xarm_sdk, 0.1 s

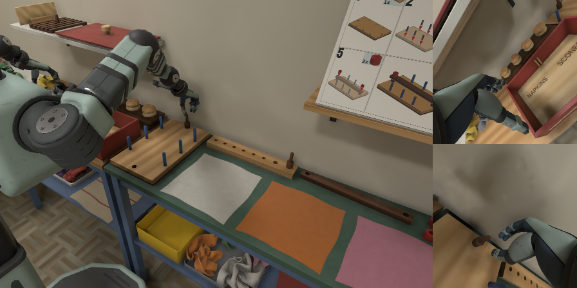R 645 -46 115, -3 0 -100, 98 -18 -3, 26, tips 12 21 105, 20 58 105, 6 62 106, -8 34 55. L 360 424 208, 0 0 -100, -100 0 0, 81, tips 13 10 103, 18 -89 104, 3 -89 105, -11 -90 102. Base. Camera -166 -699 694, 69 44 -58, 55 -84 2
right.set_servo_cartesian([645.3, -45.9, 114.8, -178.4, 0.5, 79.8])
right.set_gripper_position(276)
right.move_thumb(12.5, 21.1, 104.6)
right.move_index(19.8, 57.8, 105.5)
right.move_middle(6.4, 62.0, 106.1)
right.move_ring(-8.2, 33.9, 55.2)
left.set_servo_cartesian([359.9, 423.9, 208.0, 179.9, -0.2, -90.0])
left.set_gripper_position(850)
left.move_thumb(12.6, 10.3, 103.3)
left.move_index(17.8, -89.0, 104.3)
left.move_middle(3.4, -89.5, 105.3)
left.move_ring(-10.6, -90.1, 102.1)
base.move(0.0, 0.0, 0.0)

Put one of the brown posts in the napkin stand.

right.set_servo_cartesian([646.9, -84.3, 121.5, -178.9, 0.4, 76.6])
right.set_gripper_position(316)
right.move_thumb(12.4, 20.8, 104.1)
right.move_index(20.1, 57.3, 105.4)
right.move_middle(6.5, 69.9, 106.0)
right.move_ring(-8.2, 33.9, 55.0)
left.set_servo_cartesian([360.9, 423.0, 207.9, 179.9, -0.1, -90.0])
base.move(-0.1, -0.1, 0.0)
